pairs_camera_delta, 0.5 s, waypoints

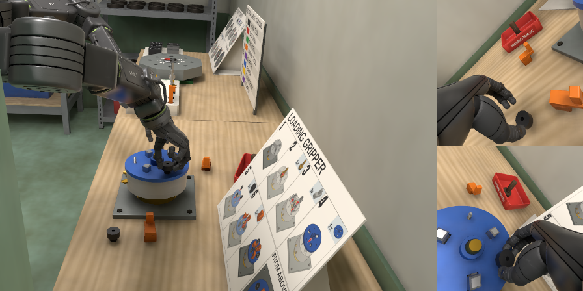R -116 43 984, -24 90 37, 92 9 39, 21, tips 10 23 104, 20 57 105, 4 56 105, -8 34 50, -17 34 45. L -174 -20 1263, -7 90 43, -99 -3 -10, 34, tips 12 -16 104, 19 -62 105, 5 -63 105, -8 -34 55, -18 -33 50. Base. Camera 1447, 7 -90 -43

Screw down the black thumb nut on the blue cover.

R: position x=+1 y=-2 z=+2 rotation rx=-0.8 ry=+6.8 rz=+2.7 grip=+1 thumb thumb_x=+0 thumb_y=-1 thumb_z=+0 index index_x=+0 index_y=+1 index_z=+0 middle middle_x=+0 middle_y=+2 middle_z=+0 ring ring_x=+0 ring_y=+0 ring_z=+0 little little_x=+0 little_y=+0 little_z=+0 | L: position x=+0 y=+0 z=+1 grip=+1 thumb thumb_x=+0 thumb_y=+0 thumb_z=+0 index index_x=+0 index_y=+0 index_z=+0 middle middle_x=+0 middle_y=+0 middle_z=+0 ring ring_x=+0 ring_y=+0 ring_z=+0 little little_x=+1 little_y=+0 little_z=-1 | base forward=+0 left=+0 turn_left=+0.0
